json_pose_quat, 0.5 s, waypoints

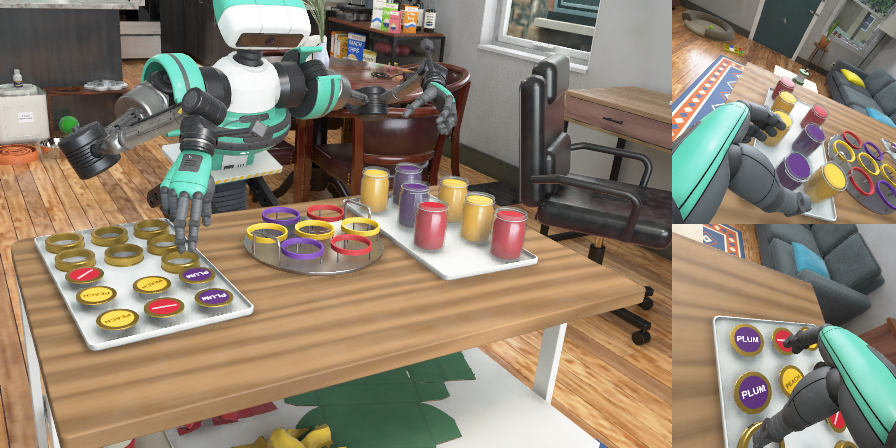R 613 -424 101, 1 -1 -100, 70 -71 1, 96, tips 15 -12 123, 23 106 124, 6 106 125, -10 40 66, -21 39 60. L 463 276 196, 15 -87 -46, -98 -17 1, 82, tips 15 2 124, 21 -96 125, 4 -95 125, -12 -96 122, -28 -97 106. Base. Camera 1612 -965 580, -71 60 -37, 63 77 6
{"right": {"position": [0.613, -0.424, 0.101], "rotation": [0.005, 0.925, 0.381, 0.003], "gripper": 0.096, "thumb": [0.015, -0.012, 0.123], "index": [0.023, 0.106, 0.124], "middle": [0.006, 0.106, 0.125], "ring": [-0.010, 0.040, 0.066], "little": [-0.021, 0.039, 0.060]}, "left": {"position": [0.463, 0.276, 0.196], "rotation": [0.336, 0.657, -0.548, 0.395], "gripper": 0.082, "thumb": [0.015, 0.002, 0.124], "index": [0.021, -0.096, 0.125], "middle": [0.004, -0.095, 0.125], "ring": [-0.012, -0.096, 0.122], "little": [-0.028, -0.097, 0.106]}, "base": [0.000, 0.000, 0.000]}

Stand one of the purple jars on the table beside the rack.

{"left": {"position": [0.466, 0.295, 0.189], "rotation": [0.303, 0.683, -0.571, 0.340], "thumb": [0.015, 0.002, 0.125]}}
